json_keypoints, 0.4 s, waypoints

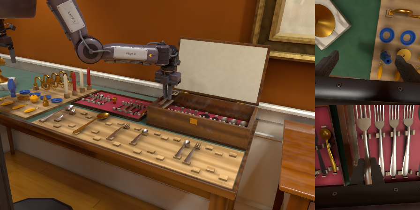R 484 -496 111, 12 1 -99, 0 -100 -1, 11. L 296 360 206, 14 5 -99, 3 -100 -5, 110. Base. Camera -554 -937 495, 85 40 -36, 44 -89 5
{"right": {"points": [470.1, -496.9, 230.4, 484.5, -480.4, 111.4, 484.4, -511.8, 111.1]}, "left": {"points": [279.0, 354.2, 324.1, 297.9, 295.5, 202.4, 294.1, 425.3, 208.7]}, "base": [0.0, 0.0, 0.000]}

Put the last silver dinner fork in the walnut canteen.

{"right": {"points": [469.5, -497.0, 221.8, 484.4, -482.5, 102.7, 484.3, -511.4, 102.7]}, "left": {"points": [278.5, 354.7, 324.1, 297.5, 296.0, 202.4, 293.6, 425.7, 208.6]}, "base": [0.0, -0.7, 0.000]}
